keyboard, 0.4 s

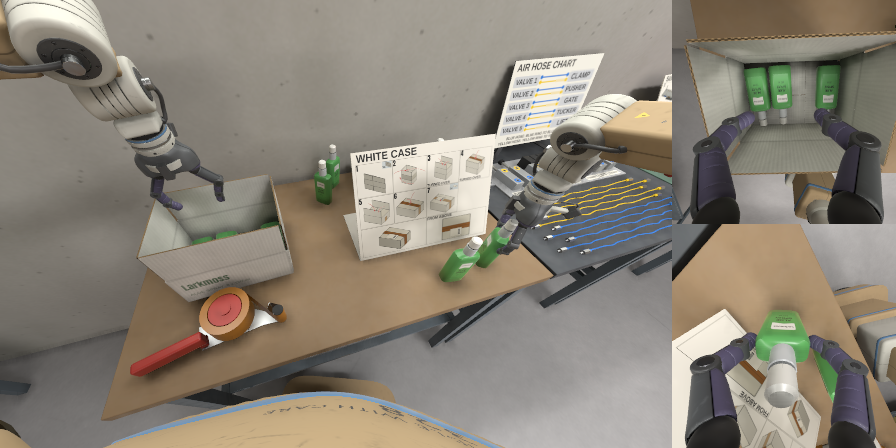R 427 461 357, 0 100 0, -37 0 -93, 57, tips 0 -39 146, 0 35 147. L -302 333 365, -5 98 17, 95 0 32, 70, tips 0 44 146, 0 -43 146. Base. Head 4 48. Camera 563, 0 75 66, 100 0 0

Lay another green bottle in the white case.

R> r7 w1 x18 thumb 0 21 -5 index 0 -29 -10 L> r3 x1
